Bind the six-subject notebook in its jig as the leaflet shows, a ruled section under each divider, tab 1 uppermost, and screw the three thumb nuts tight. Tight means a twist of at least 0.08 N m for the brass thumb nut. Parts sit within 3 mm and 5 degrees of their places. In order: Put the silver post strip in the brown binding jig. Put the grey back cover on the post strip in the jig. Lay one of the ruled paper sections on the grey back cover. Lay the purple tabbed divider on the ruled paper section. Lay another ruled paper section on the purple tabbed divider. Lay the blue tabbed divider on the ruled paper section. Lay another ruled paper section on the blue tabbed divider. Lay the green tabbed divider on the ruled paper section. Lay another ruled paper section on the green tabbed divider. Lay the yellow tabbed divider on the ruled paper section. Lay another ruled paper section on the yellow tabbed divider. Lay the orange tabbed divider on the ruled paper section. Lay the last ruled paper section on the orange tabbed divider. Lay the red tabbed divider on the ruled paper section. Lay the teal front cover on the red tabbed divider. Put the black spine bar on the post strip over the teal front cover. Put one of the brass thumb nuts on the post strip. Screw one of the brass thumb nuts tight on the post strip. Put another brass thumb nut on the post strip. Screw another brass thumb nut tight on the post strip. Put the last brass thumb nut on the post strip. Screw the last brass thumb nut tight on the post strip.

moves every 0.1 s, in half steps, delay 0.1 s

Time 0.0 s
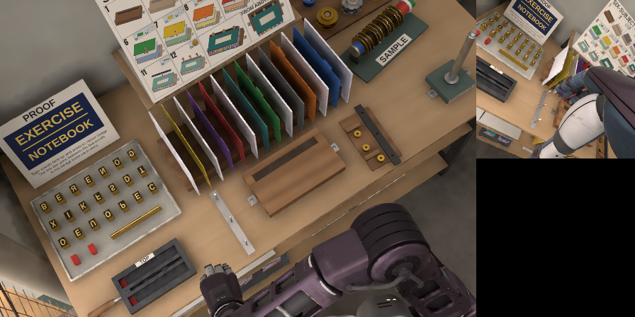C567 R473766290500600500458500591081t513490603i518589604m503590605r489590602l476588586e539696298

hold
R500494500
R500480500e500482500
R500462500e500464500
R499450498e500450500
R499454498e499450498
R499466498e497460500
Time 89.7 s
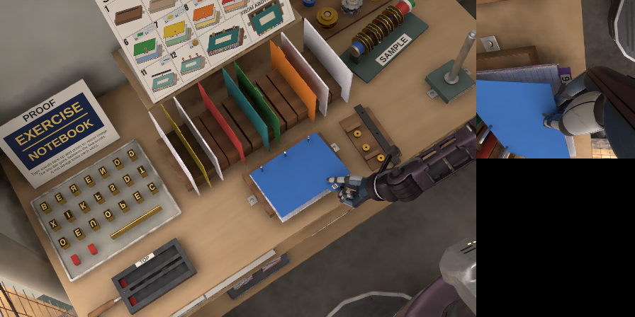C567 R532834370407517532514598487000t512537604i520544605m505544605r491536547l482535543e622771377

hold
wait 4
R499498498t502519492i497490496m499490495
Rt500501500i500499500m500499500
R499496498t500498500i500502500m501502500
R499494498t500497500i501504500m501504500
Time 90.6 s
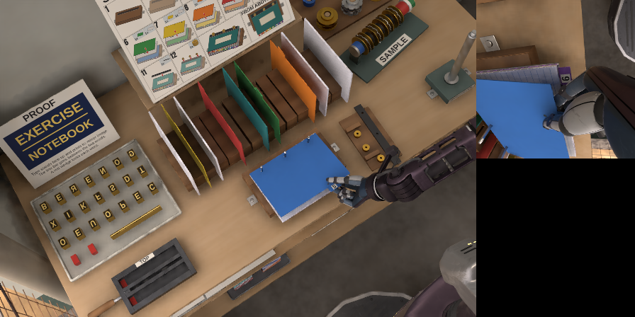C567 R532834370407518532514598487000t512535605i520545605m504545605r491536547l482535543e622771377

R499492498t500492499i501509500m501508499r500500501l500500501
R502494496t500491499i500509500m500508500r500500503l500499503
R509498485t500494500i500505500m501505500r500499504
R517502476i500499500r501497504l501499504
R524504469r500498504l501499503
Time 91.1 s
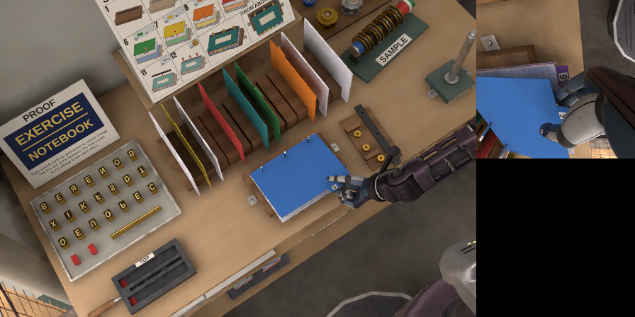C567 R532833369407518532514598487015t512526604i520555605m505554605r491536550l482534545e623771377

R525504467i500498500m500499500r500499504l501499503
R525498467r500500502
R522490470m500499500r500500502
R515474478m500499500l500500501
R507462489498500501500
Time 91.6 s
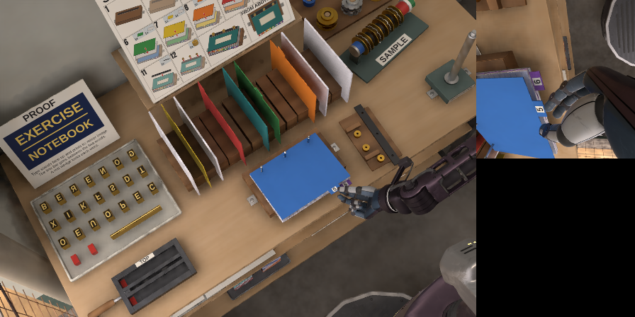C567 R538832362407518532514598487014t512526605i520552605m505553605r492534555l482532549e627772374

R502460512491508502500
R499464534481518505500
R497468548472526507500
R496470557468528508500
R498472558468528508500
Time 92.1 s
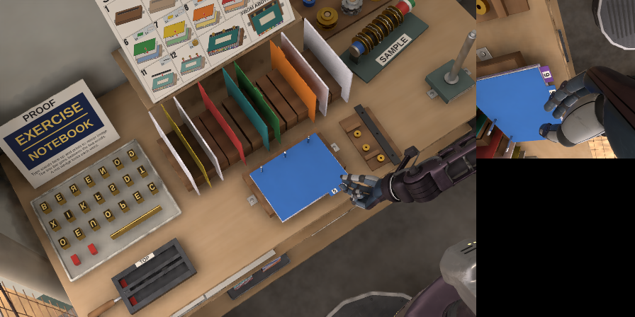C567 R539824368411519540509596473014t512526605i520552605m505552605r492534556l482533550e631767374

R498474558468528508500
R498474558468530508500
R498474558468530508500
R498474558468530508500
R498474558468530508500
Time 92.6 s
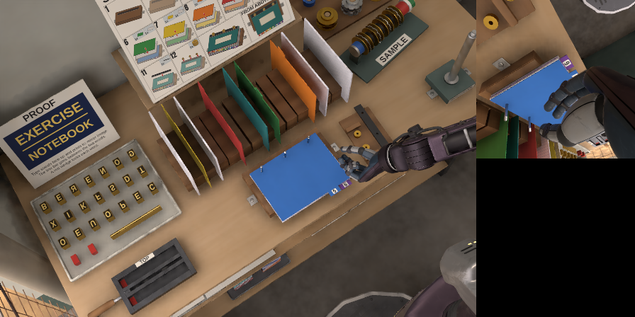C567 R539819381419526553495587451014t512526605i520552605m505552605r492534556l482533550e634761373

R498474558468530508500
R498474558468528508500
R498474558468528508500
R496474559468530508500e492480506
R496474559468530508500
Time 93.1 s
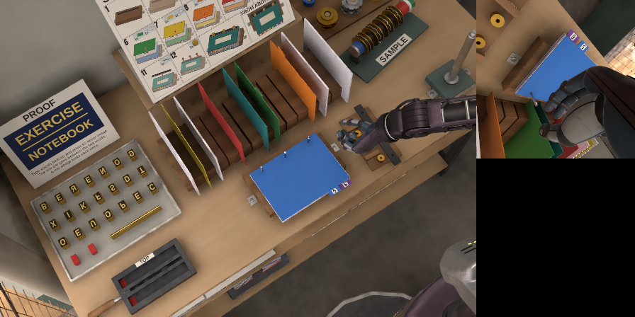C567 R539813395431536562476570433014t512526605i520552605m505552605r492534556l482533550e634756374

R498474558468530508500
R499474560468530508500
R499474560468530508500
R496474559468528508500
R496474559469530509500
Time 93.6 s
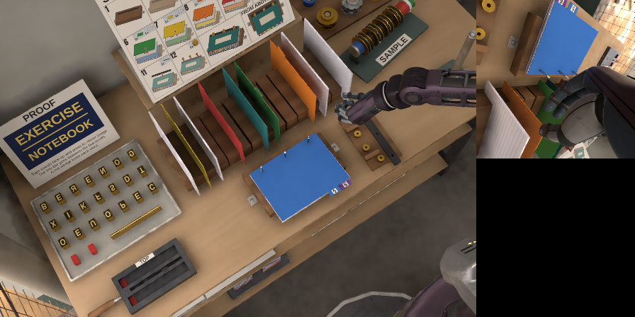C567 R539808410444550566455549425014t512526605i520552605m505552605r492534556l482533550e631754375

R496474559469530509500
R499476560468530508500
R499480560468528508500
R499482560468530508500
R497486561468530508500
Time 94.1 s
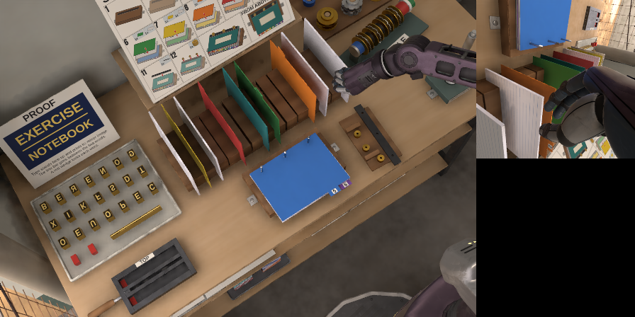C567 R539802426457565562433523429014t512526605i520552605m505552605r492534556l482533550e625754378

R499490560468530508500
R497500561468530508500
R499510557472528507500
R498534540481520505500e455518510
R501550520490510503500
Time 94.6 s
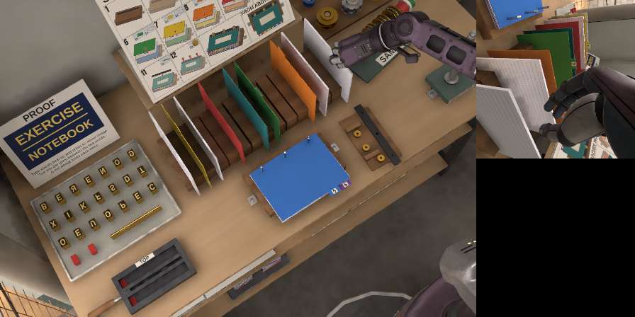C567 R539803440466578553418502443014t512526605i520552605m505552605r492534556l482533550e615756381

R499560506
R500554500
R500536497
hold
hold
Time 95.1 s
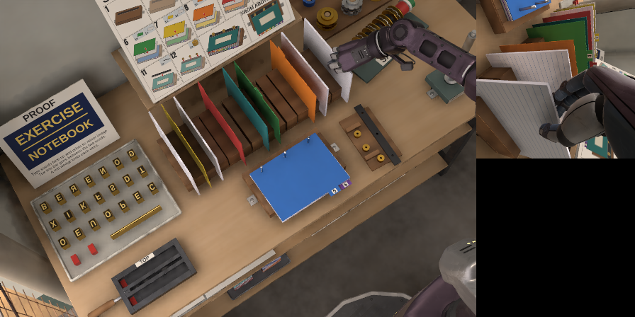C567 R539814442466579551416499446014t512526605i520552605m505552605r492534556l482533550e609762381

R499498496
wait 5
Rt500506500i500495500m500495500
hold
Rt500506500i500494500m500495500
Rt500506500i500494500m500495500
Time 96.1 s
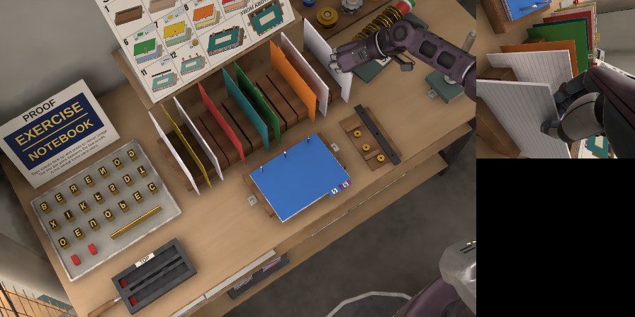C567 R539814442466579551416500446005t512531605i520548606m505548605r492534556l482533550e609762381

Rt500506500i500494500m500495500
Rt501503499i499498499m500499499
R500498497t502517492i497492496m499494496r500500499l500500499
Rt504531483i496486492m499487492r500500497l500500498
Rt506539475i495482490m499484490l501500498
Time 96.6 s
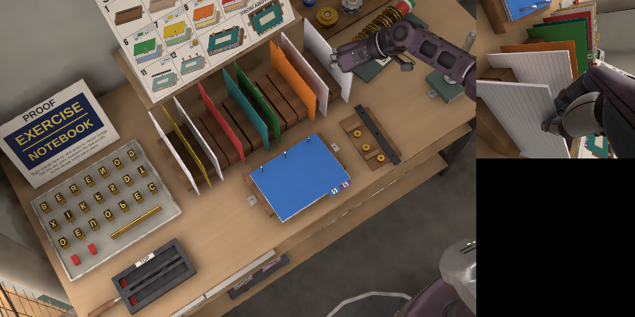C567 R539814442466579551416500446000t512532605i520544606m505545605r492534555l482533550e610762381

Rt506537476i494482489l501500498
Rt506538476i492482490m501484490r500500498l501501498
Rr500500498
Rr500500498l500500498
hold
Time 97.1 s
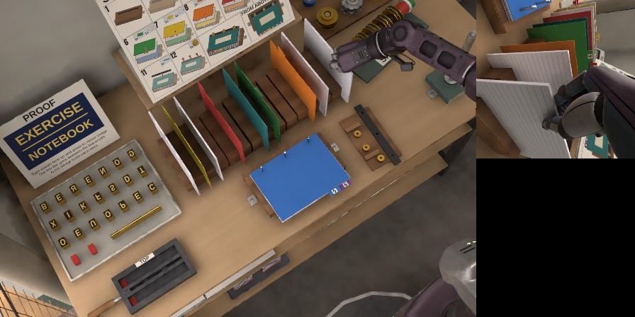C567 R539814442466579551416500446000t513534604i520544605m505544604r492534551l483533547e610762381

Ri494480489r500500498l500500498
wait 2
R500494497m498484491r500501498l500501499
R500490497
R500480497
R499458496
R499432496
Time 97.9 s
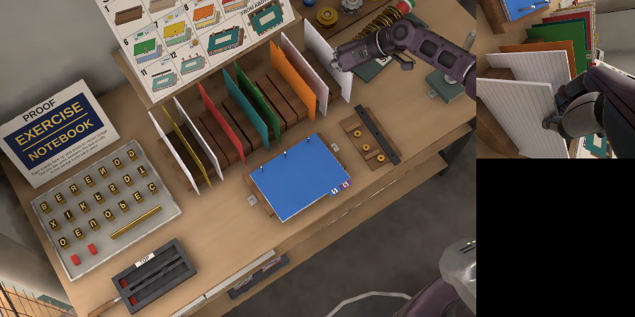C567 R539813442466579551416500446000t513534604i521544605m506545605r492534548l482534544e610762381

R499406496t505537477m498483490r499501499l500501499e512450503
R500388497
R500378497
R500374497
R500376497
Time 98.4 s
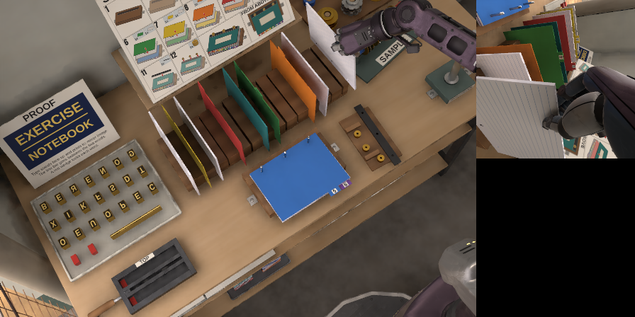C567 R539792442466579551416500446000t513535604i521544605m505545605r491535547l482535543e613751381

R499384493502500499500e494448499
R498414478512492498500e512460496
R496446463522484495500e529474492
R496480450531478494500e544492488
R496494444533476494500e548500487
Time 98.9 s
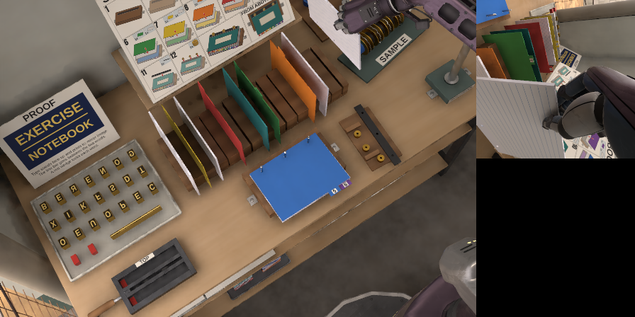C567 R539770439465576555419504442000t513535604i521544605m505545605r491535547l482535543e615742380

R496504440535474495500e546500487
R496504440535474495500e541502488
R495506443533474494500
R495508443533474494500
R496512444533474494500t505536477m498482488r500501500
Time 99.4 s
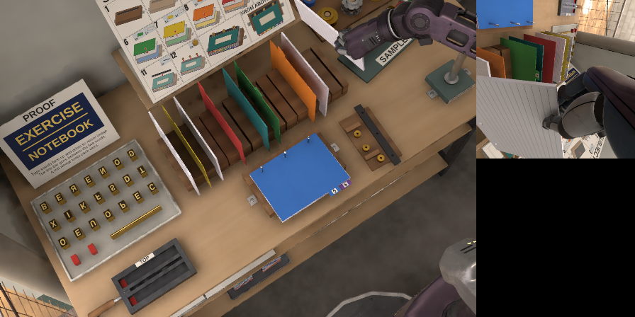C567 R538769428457563565431523432000t513535604i521544605m505545605r491535547l482535543e625741377

R496512444533474494500
R496514444533474494500
R494518444533474494500
R495522445533474494500
R495524445533474494500
